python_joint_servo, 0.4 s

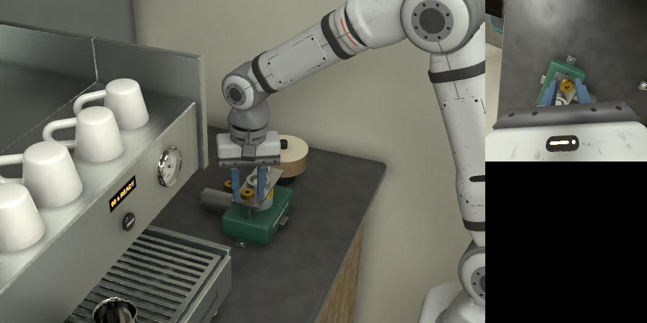R joints 12 17 111 0 52 -129, 516 -95 102, 0 -1 -100, 89 46 0, 34. Torso joints 502. Base. Camera 121 906 864, 32 -78 -54, -93 -37 0
arm.servo_j([0.203, 0.292, 1.945, -0.007, 0.905, -2.247])
arm.gripper.move(0.034)
torso.move(0.502)
base.move(0.000, 0.000, 0.000)

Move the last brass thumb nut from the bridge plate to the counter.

arm.servo_j([0.205, 0.294, 1.940, -0.002, 0.911, -1.390])
